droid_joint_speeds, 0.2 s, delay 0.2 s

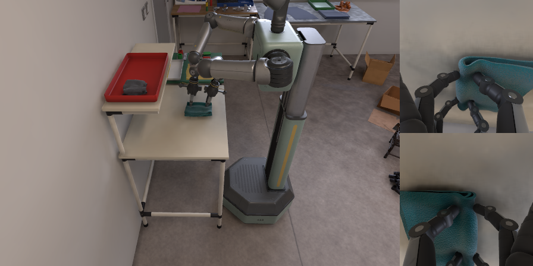R joints 93 39 -123 108 -51 -14 -115, 499 -186 25, 16 7 -99, 2 -100 -7, 22, tips 0 -21 144, 23 103 129, 0 19 147, -23 99 132. L joints 82 -20 -113 86 -72 -25 106, 389 -181 26, 31 -6 -95, 3 100 -6, 19, tips 0 19 144, 23 -102 129, 0 -18 146, -23 -103 129. Torso joints 768. Base. Camera 367 1243 1039, 4 -74 -67, -100 -3 -2

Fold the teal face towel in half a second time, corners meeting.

[0.00, -0.05, 0.01, -0.01, -0.03, -0.01, 0.04, 0.99, 0.000, 0.012, 0.001, 0.000, 0.000, 0.000, 0.000, -0.011, 0.001, 0.000, 0.000, 0.000, 0.01, 0.09, 0.00, 0.11, 0.06, -0.05, -0.01, 0.89, 0.000, 0.019, 0.000, 0.000, 0.000, 0.000, 0.000, 0.010, 0.001, 0.000, 0.000, 0.000, 0.000, 0.000, 0.000, 0.00]
